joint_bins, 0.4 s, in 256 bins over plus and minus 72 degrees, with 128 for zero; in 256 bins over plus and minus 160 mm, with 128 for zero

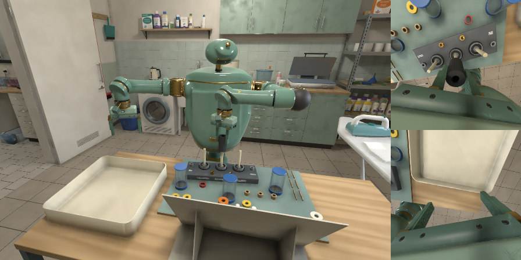R joints 103 73 -86 109 137 -123 55, 424 -386 1092, 1 0 -100, 41 -91 1, 110. L joints 103 26 -91 122 131 -108 106, 351 63 1059, 1 1 -100, -42 -91 -1, 37. Torso joints 355. Base. Camera 1211 116 1479, -90 -19 -40, -21 98 0

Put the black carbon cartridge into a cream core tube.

128 128 128 128 128 128 128 255 127 128 127 128 126 128 128 74 128 128 128 128
